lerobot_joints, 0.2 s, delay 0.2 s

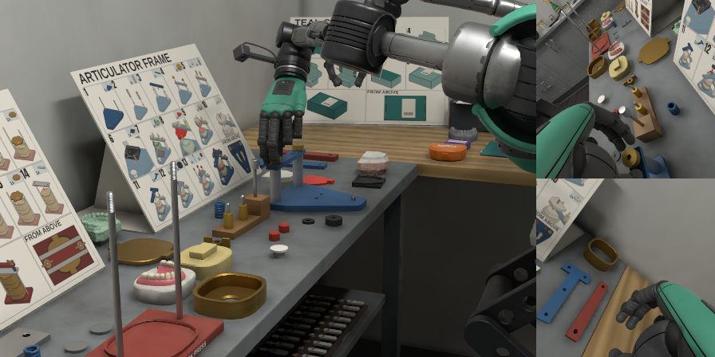R joints 124 88 -103 106 81 -65 20, 521 -428 175, 1 -1 -100, 100 -1 1, 30, tips 15 24 124, 24 69 125, 6 70 125, -10 40 66, -22 39 59. L joints 109 -13 -107 48 93 -115 153, 533 -32 101, 0 0 -100, 12 -99 0, 29, tips 15 -25 124, 24 -69 125, 6 -69 126, -10 -40 66, -22 -39 59. Torso joints 202. Base. Camera -33 1378 479, 37 -89 -27, -93 -38 -1
{"right_j1.pos": 124.4, "right_j2.pos": 87.8, "right_j3.pos": -103.0, "right_j4.pos": 105.7, "right_j5.pos": 81.1, "right_j6.pos": -65.4, "right_j7.pos": 20.0, "right_grip.pos": 32, "right_thumb_x.pos": 14.6, "right_thumb_y.pos": 24.0, "right_thumb_z.pos": 124.2, "right_index_x.pos": 24.1, "right_index_y.pos": 69.2, "right_index_z.pos": 125.3, "right_middle_x.pos": 6.1, "right_middle_y.pos": 69.5, "right_middle_z.pos": 125.4, "right_ring_x.pos": -9.7, "right_ring_y.pos": 40.4, "right_ring_z.pos": 66.1, "right_little_x.pos": -21.6, "right_little_y.pos": 39.5, "right_little_z.pos": 59.0, "left_j1.pos": 109.3, "left_j2.pos": -13.4, "left_j3.pos": -107.3, "left_j4.pos": 47.8, "left_j5.pos": 93.5, "left_j6.pos": -115.4, "left_j7.pos": 152.6, "left_grip.pos": 30, "left_thumb_x.pos": 14.8, "left_thumb_y.pos": -24.9, "left_thumb_z.pos": 124.3, "left_index_x.pos": 23.8, "left_index_y.pos": -68.7, "left_index_z.pos": 125.2, "left_middle_x.pos": 6.5, "left_middle_y.pos": -69.1, "left_middle_z.pos": 125.6, "left_ring_x.pos": -9.8, "left_ring_y.pos": -40.0, "left_ring_z.pos": 66.0, "left_little_x.pos": -21.6, "left_little_y.pos": -39.3, "left_little_z.pos": 59.1, "t1.pos": 202.2, "forward.pos": 0.0, "left.pos": 0.0, "turn_left.pos": 0.0}

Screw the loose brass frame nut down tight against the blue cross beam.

{"right_j1.pos": 124.4, "right_j2.pos": 87.9, "right_j3.pos": -103.0, "right_j4.pos": 105.7, "right_j5.pos": 81.1, "right_j6.pos": -65.4, "right_j7.pos": 20.0, "right_grip.pos": 32, "right_thumb_x.pos": 14.8, "right_thumb_y.pos": 24.1, "right_thumb_z.pos": 124.2, "right_index_x.pos": 24.1, "right_index_y.pos": 68.9, "right_index_z.pos": 125.2, "right_middle_x.pos": 6.2, "right_middle_y.pos": 70.1, "right_middle_z.pos": 125.4, "right_ring_x.pos": -9.8, "right_ring_y.pos": 40.7, "right_ring_z.pos": 65.4, "right_little_x.pos": -21.4, "right_little_y.pos": 39.5, "right_little_z.pos": 59.0, "left_j1.pos": 109.4, "left_j2.pos": -12.9, "left_j3.pos": -107.3, "left_j4.pos": 48.8, "left_j5.pos": 93.0, "left_j6.pos": -115.0, "left_j7.pos": 151.6, "left_grip.pos": 17, "left_thumb_x.pos": 14.8, "left_thumb_y.pos": -29.8, "left_thumb_z.pos": 124.3, "left_index_x.pos": 23.8, "left_index_y.pos": -61.2, "left_index_z.pos": 125.2, "left_middle_x.pos": 6.5, "left_middle_y.pos": -61.0, "left_middle_z.pos": 124.7, "left_ring_x.pos": -9.8, "left_ring_y.pos": -40.0, "left_ring_z.pos": 65.6, "left_little_x.pos": -21.4, "left_little_y.pos": -39.3, "left_little_z.pos": 59.2, "t1.pos": 202.2, "forward.pos": 0.0, "left.pos": 0.0, "turn_left.pos": 0.0}
